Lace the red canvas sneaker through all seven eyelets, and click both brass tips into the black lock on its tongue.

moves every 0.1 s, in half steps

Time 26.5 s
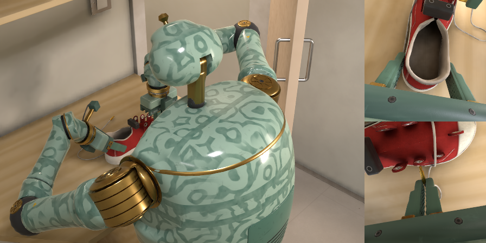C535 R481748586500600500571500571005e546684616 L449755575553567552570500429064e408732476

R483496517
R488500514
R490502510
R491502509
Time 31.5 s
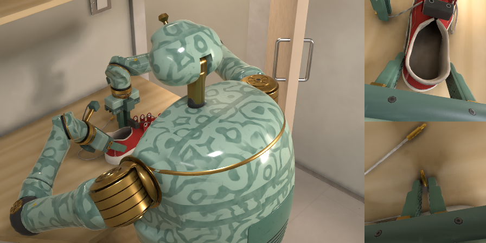C535 R449766612500600500571500571012e520694611 L449755575553567552570500429064e408732476

R509502491
R502508496
R502508499
hold
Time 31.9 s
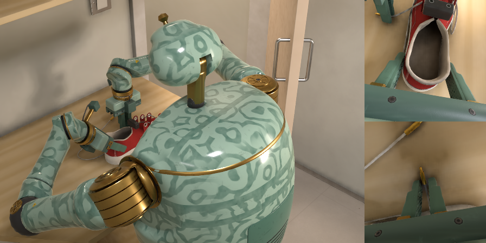C535 R450767611500600500571500571012e521695611 L449755575553567552570500429064e408732476

hold
R500502500
R500506500
R500500500
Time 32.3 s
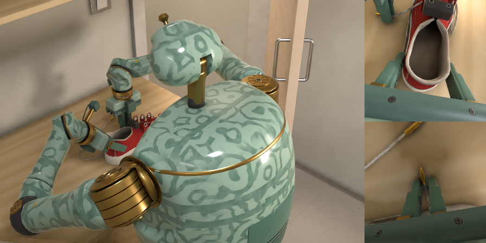C535 R450767611500600500571500571012e521695611 L449755575553567552570500429064e408732476

hold
hold
hold
hold
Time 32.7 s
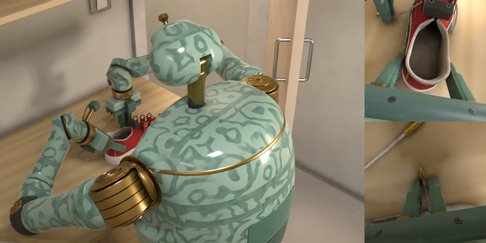C535 R450767611500600500571500571012e521695611 L449755575553567552570500429064e408732476

hold
R502498499
R503498498
hold
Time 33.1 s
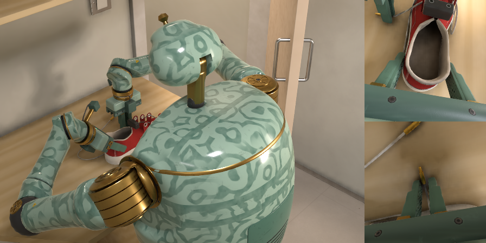C535 R450767611500600500571500571012e521695612 L449755575553567552570500429064e408732476

R502498496500500500488
R500498497
hold
hold
R500496500
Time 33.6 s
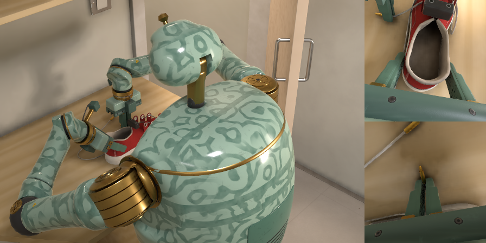C535 R450767611500600500571500571005e521695612 L449755575553567552570500429064e408732476

R493476507506492501500
R483452515512482499500
R474440519522470499500
R468438523527460500500
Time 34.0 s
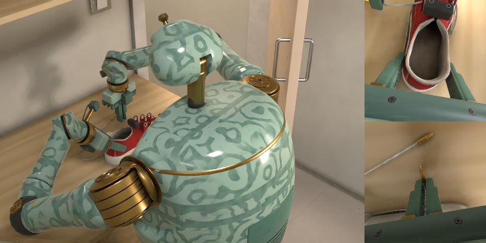C535 R446757614499599511558492581005e519689611 L449755575553567552570500429064e408732476

R467438526532454499500
R467436526532452499500
R463436524533452501500
R463436524533452501500
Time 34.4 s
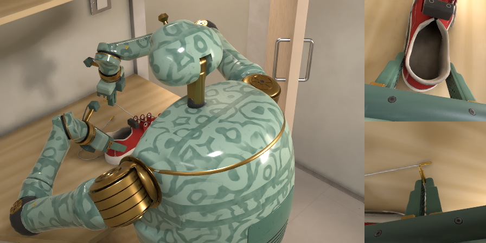C535 R440746619493595529532474591005e515680608 L449755575553567552570500429064e408732476

R463436524533452501500
R463434524532454499500
R465436523532454499500
R464434521533452501500
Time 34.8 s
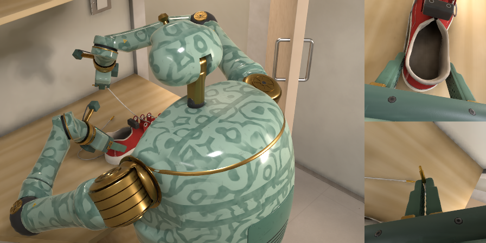C535 R431731625479585547496451587005e514672606 L449755575553567552570500429064e408732476

R464434521531452502500
R462434523531454502500
R461434521533454501500
R462434520533452501500
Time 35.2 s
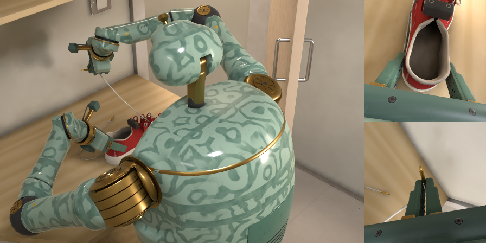C535 R423717629460573555469433567005e516667606 L449755575553567552570500429064e408732476

R462432520533452501500
R466440515529452499500
R490476497517454490500
R516514481506454478500
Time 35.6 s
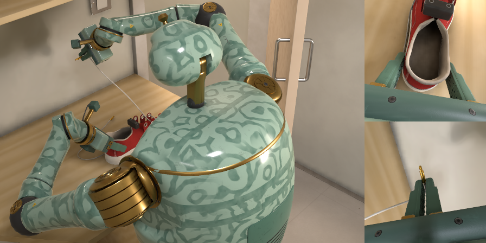C535 R418709631446566552450425544005e520665607 L449755575553567552570500429064e408732476

R529536472500454473500
R532540469499454471500
R534540468498454470500
R535538470499454468500
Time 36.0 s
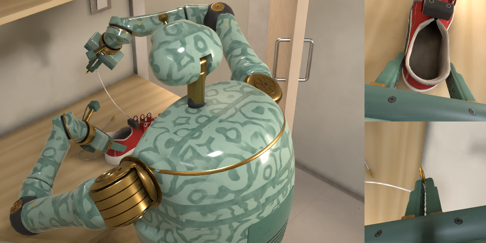C535 R425718624447579532422440519005e526667609 L449755575553567552570500429064e408732476

R535538470499456468500
R535538470499456468500
R535540470498454470500
R536540471499454471500
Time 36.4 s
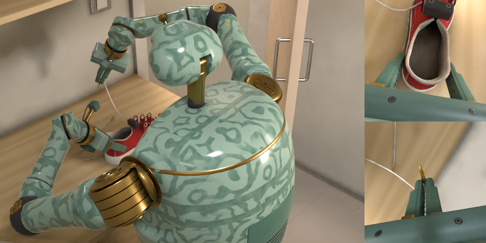C535 R431725619457588518410457495005e527667610 L449755575553567552570500429064e408732476

R539538472500454470500
R539538472499454468500
R537536473499454468500
R537538473500454470500
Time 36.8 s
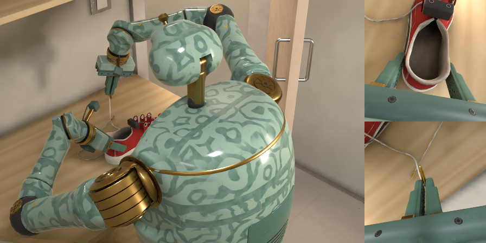C535 R440734613475597505410479461005e526668610 L449755575553567552570500429064e408732476

R539538472500454470500
R540536473500456470500
R540534473499460471500
R540534471500464476500
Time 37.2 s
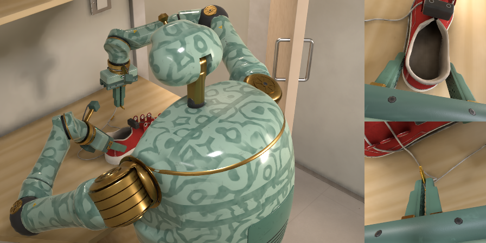C535 R448742608495600500424496435005e522668609 L449755575553567552570500429064e408732476

R537530469501478484500
R530522471501490494500
R519510482
hold
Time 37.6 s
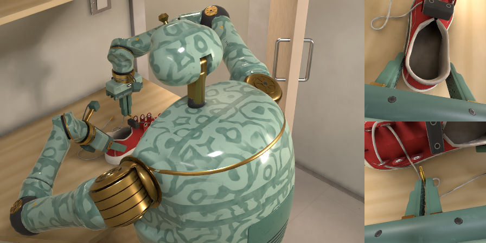C535 R453746603500600500429500429005e523669609 L449755575553567552570500429064e408732476

R502500499
hold
hold
R505496496
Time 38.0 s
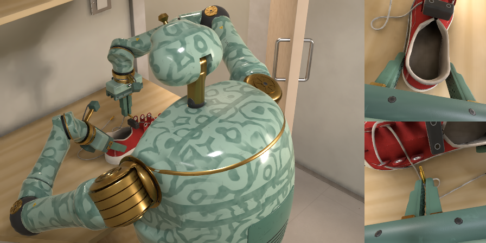C535 R454746603500600500429500429005e523669609 L449755575553567552570500429064e408732476

R513496493499502498500
R516496488
R518498484e510490500
R515500484
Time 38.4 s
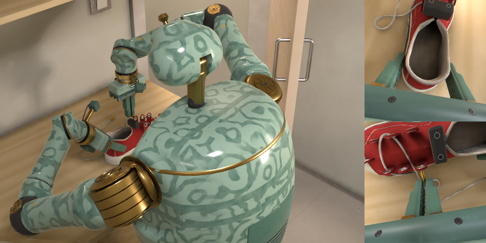C535 R456746601500600500428500430005e525668609 L449755575553567552570500429064e408732476

R512502486
R509502489
R510500490
R509498491
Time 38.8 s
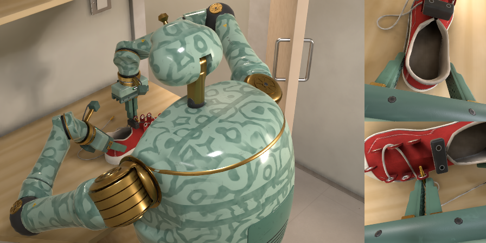C535 R459746598500600500428500430005e526667610 L449755575553567552570500429064e408732476

R505498496
hold
hold
R500500500500500500510
R502500499500500500508
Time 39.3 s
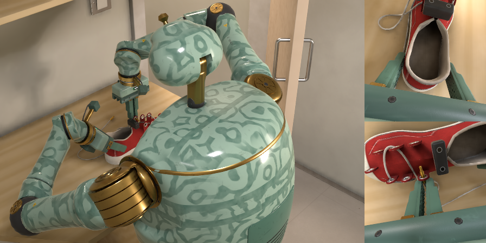C535 R459746598500600499428500430015e527667610 L449755575553567552570500429064e408732476

R502498499
R500486500
R499474498
R509474489
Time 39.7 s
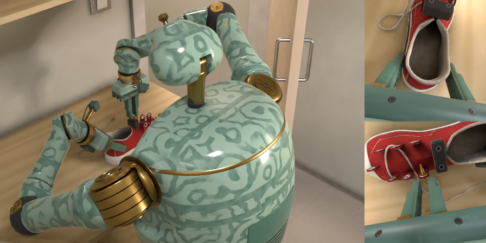C535 R459744598500600499428500430013e527666610 L449755575553567552570500429064e408732476

R521482478
R526496474
R524508475
R515520487
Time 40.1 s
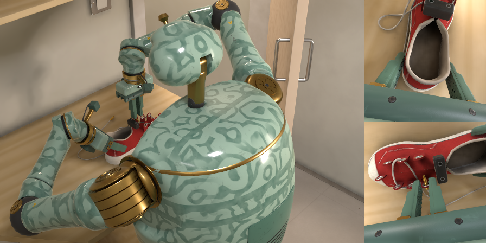C535 R463743594500600500428500430013e531665610 L449755575553567552570500429064e408732476

R503526498
R497518502
R498508501
hold
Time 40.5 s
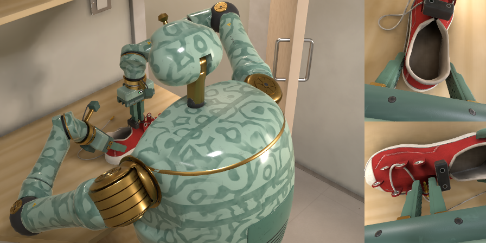C535 R464746593500600499428500430013e530667610 L449755575553567552570500429064e408732476

hold
R502498499500500500487
hold
hold
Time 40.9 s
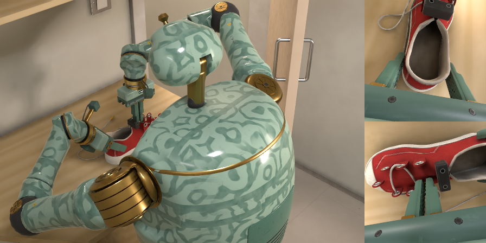C535 R464746593500600499428500430005e530667610 L449755575553567552570500429064e408732476

hold
hold
R509498491
R519496482
R519482479
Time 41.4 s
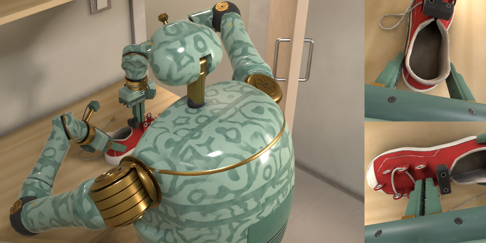C535 R465746592500600500428500430004e531666611 L449755575553567552570500429064e408732476

R514466482
R512452479493516500500
R515446469483536500500
R516444464477548499500
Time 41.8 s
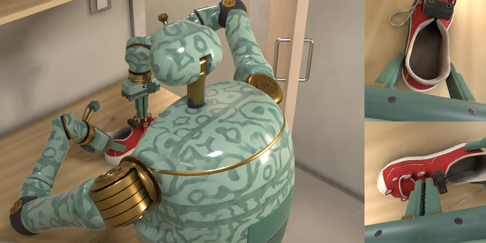C535 R468737587499600495421496439004e536663611 L449755575553567552570500429064e408732476

R515444462474552499500
R513444461474552499500
R515444462476552500500e540494501
R515444462476552500500
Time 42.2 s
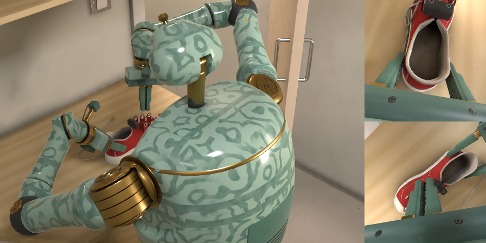C535 R471726579494598479404489475004e544662611 L449755575553567552570500429064e408732476

R515444462476552500500
R513444463476550500500
R511442465476550500500
R511442465474552499500
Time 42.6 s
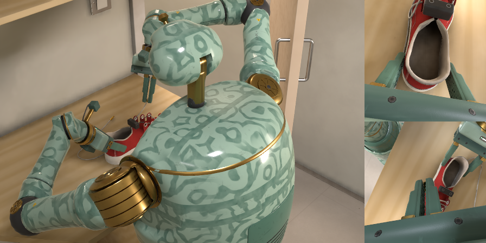C535 R474714572483593467402487514004e553663611 L449755575553567552570500429064e408732476

R511444465474552499500
R511444465476550500500
R510442466476550500500
R511442467476552500500e542494489
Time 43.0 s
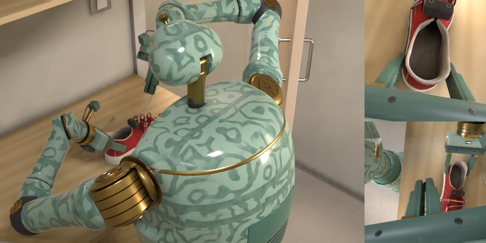C535 R476702565470586460414493551004e561663610 L449755575553567552570500429064e408732476

R511446467477550499500
R510496476491534494500
R504560485507514485500
R501600492518504480500
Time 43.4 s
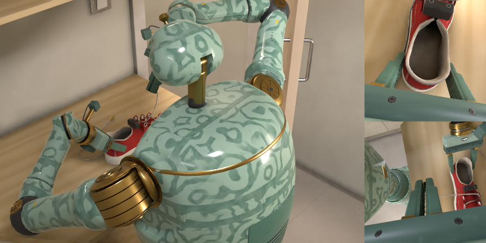C535 R478702560463586463430500571004e564662609 L449755575553567552571500429064e408732476

R503608493521500478500e445484503
R505606494522500479500
R505604494522500479500
R504606495522500479500
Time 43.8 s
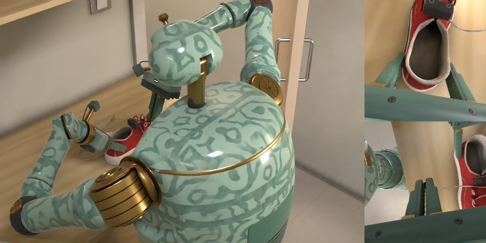C535 R478724558477595477430501571004e551660610 L449755575553567552570500429064e408732476

R503606493522500479500
R504604492522500479500e395500487
R505602494522500479500e395504485
R504598495520500483500
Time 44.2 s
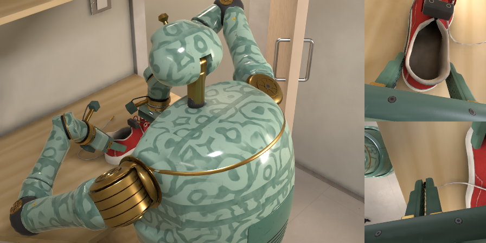C535 R479747557493599492430501571004e530660608 L449755575553567552570500429064e408732476

R505594496517500485500
R503580498510500490500
R502566499505500496500
R502540499502500499500
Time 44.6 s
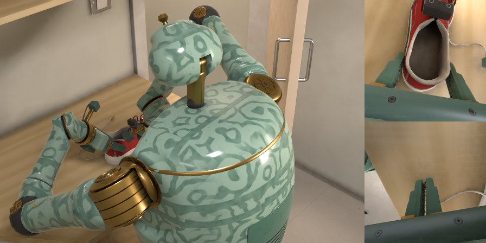C535 R479764557500600500430500571004e515668606 L449755575553567552570500429064e408732476

R502516499500500500510
R502500499500500500508
hold
hold
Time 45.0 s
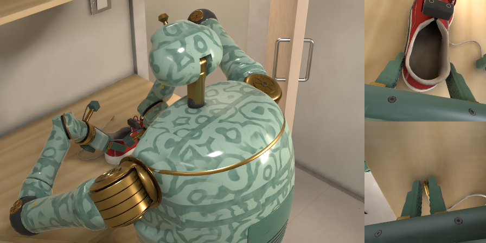C535 R480766557501600500430501571012e514670606 L449755575553567552570500429064e408732476

hold
hold
hold
R500456500
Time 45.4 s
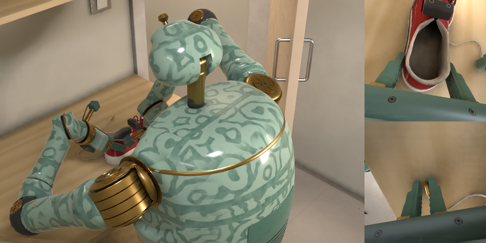C535 R480766557501600500430501571012e514670606 L449755575553567552570500429064e408732476

R497416502500504503503
R491400514495518506500
R481410528488534511500
R470428547481550518500e592492522
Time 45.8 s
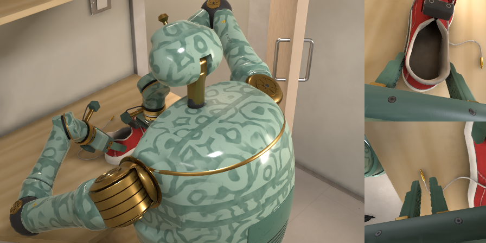C535 R477748560496600496439500579015e526661607 L449755575553567552570500429064e408732476

R461448558476562522500e592512525
R457458563475568523500
R457460563476570525500
R458462565478570524500
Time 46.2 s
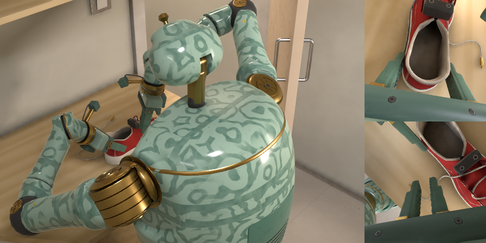C535 R470740570478597487475507596015e544665612 L449755575553567552570500429064e408732476

R457462566478568524500
R458466568478570521500
R457472571479572515500
R458482572480572510500e503502500
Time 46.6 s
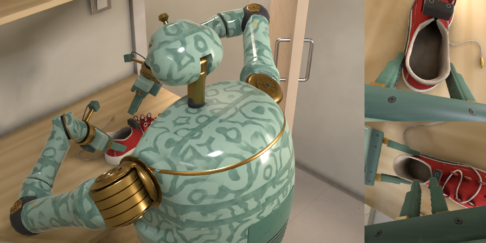C535 R459732586455589490529525593015e552670613 L449755575553567552570500429064e408732476

R461490573481572504500
R464500573482572496500
R466510572485572489500
R469520569484570482500
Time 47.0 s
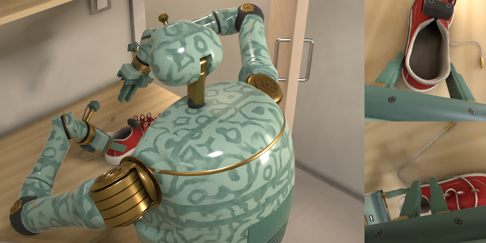C535 R451732602455589502571534562015e547669613 L449755575553567552570500429064e408732476

R470526568484570477500
R471532566481570474500
R473532564482568471500
R474534563482568471500
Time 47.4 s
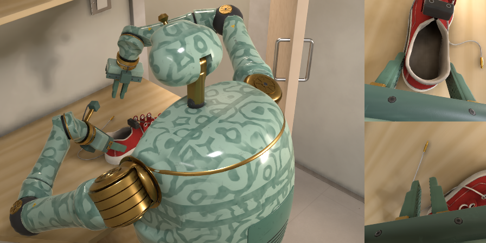C535 R445738616474596508596524515015e530670612 L449755575553567552570500429064e408732476

R475532560482568471500
R475530558483564473500
R476528552484558475500
R483520535490540483500
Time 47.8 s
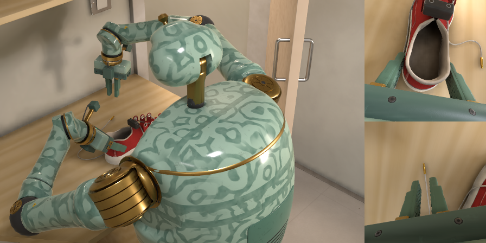C535 R440744629497600502594504467015e510676605 L449755575553567552570500429064e408732476

R492508513497520492500
R498500501
R500498497500500500500
hold
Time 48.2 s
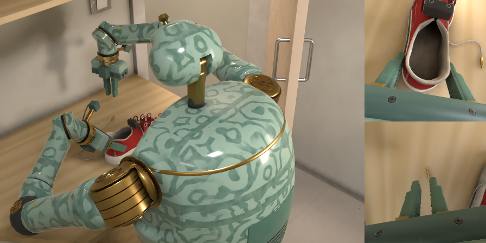C535 R438745630500600500591500459015e505679602 L449755575553567552570500429064e408732476

hold
hold
hold
R497528485
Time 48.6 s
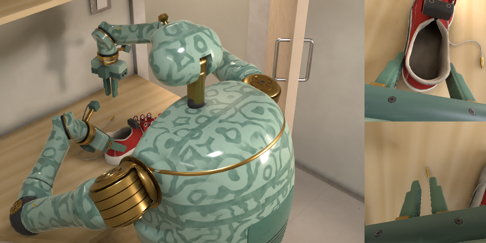C535 R438745630500600500591500459015e504679602 L449755575553567552570500429064e408732476

R490558470
R489574464
R488570467
R494558477
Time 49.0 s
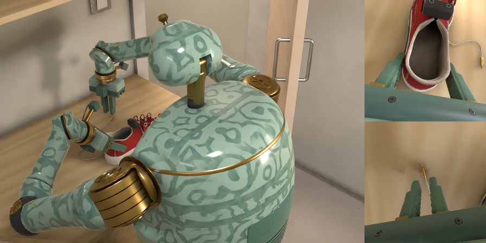C535 R436759624500600500591500459015e503685602 L449755575553567552570500429064e408732476

R497542490
R499526498
R500516500
R502512499
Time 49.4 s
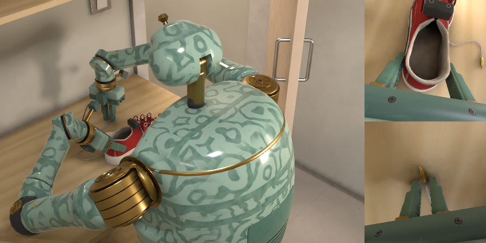C535 R435766623500600500591500459015e502689602 L449755575553567552570500429064e408732476

R502510499
hold
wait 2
R500502500
R500506500
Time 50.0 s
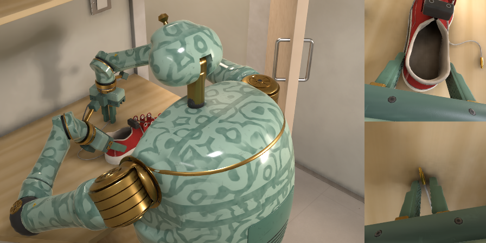C535 R436767623500600500591500459016e502690601 L449755575553567552570500429064e408732476

R502498499
hold
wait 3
R500500500
hold
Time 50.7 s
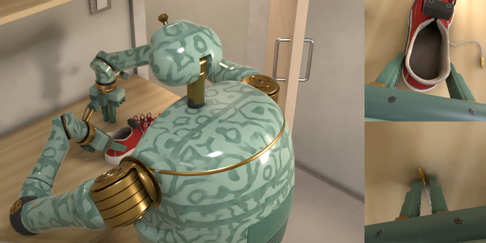C535 R436767623500600500591500459016e502690602 L449755575553567552570500429064e408732476

R499498498
hold
R499498498
R499498498500500500485
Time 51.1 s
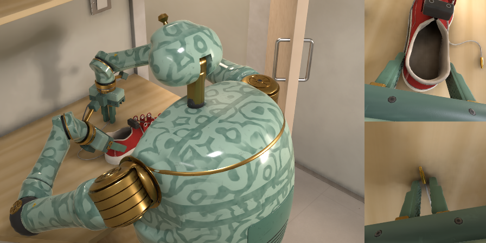C535 R435767623500600500591500459015e502690601 L449755575553567552570500429064e408732476

hold
hold
hold
R503496500
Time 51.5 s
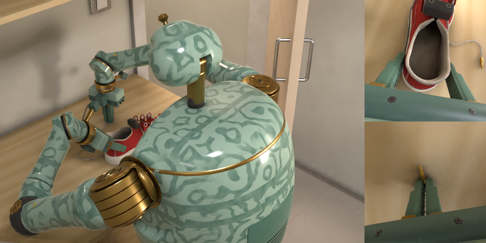C535 R435767622500600500591500459004e501690601 L449755575553567552570500429064e408732476

R503476500503494500500
R503454500507486503500
R507450500512468506500
R513462501519450509500
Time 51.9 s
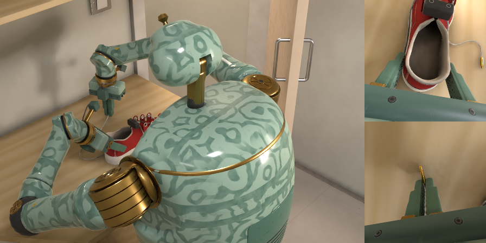C535 R436759623497600506597505475005e505684603 L449755575553567552570500429064e408732476

R516474501524438510500
R516478501525432511500
R514480499525430511500
R513480501525430511500
